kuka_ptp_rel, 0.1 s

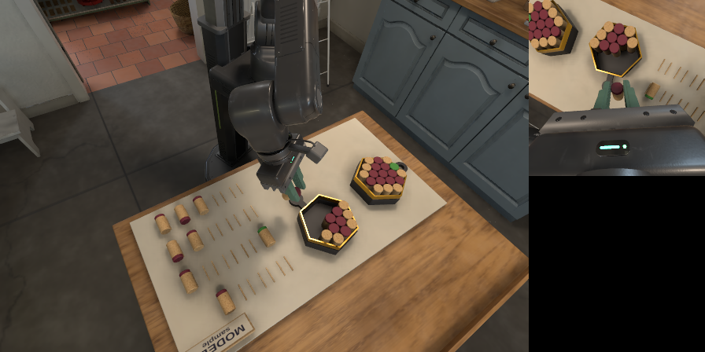R joints 49 39 76 27 60 106, 443 -400 126, 38 17 -91, 22 -97 -9, 22. Torso joints 472. Base. Camera 565 -695 632, -32 45 -83, 77 63 4

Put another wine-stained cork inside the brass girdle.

PTP_REL {A1 0.39, A2 -0.67, A3 1.42, A4 4.47, A5 -0.81, A6 -5.05}
GRIP(0.5)
